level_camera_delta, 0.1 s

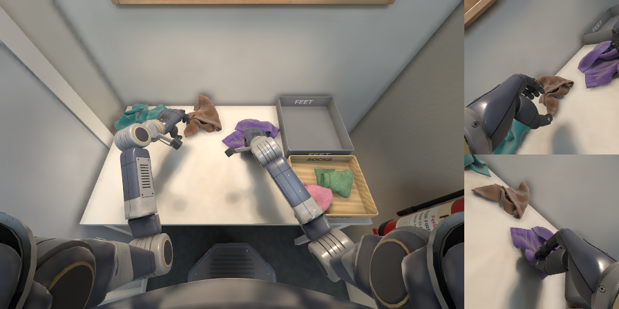R 66 631 431, -2 98 17, -11 -17 98, 5, tips 15 35 125, 21 54 126, 4 57 125, -13 49 123, -27 49 110. L -187 557 461, 12 94 32, -32 34 -88, 50, tips 15 -14 124, 21 -79 126, 4 -80 125, -13 -80 122, -28 -82 109. Base. Head 0 58. Camera 1508, 0 85 53, 100 0 0

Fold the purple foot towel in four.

R507500476501499500495t502521492i499486495m500495498r500499499l500501500 L500500500500500500499t500500500i500500500m500500500r500500500l500500500 B500500500
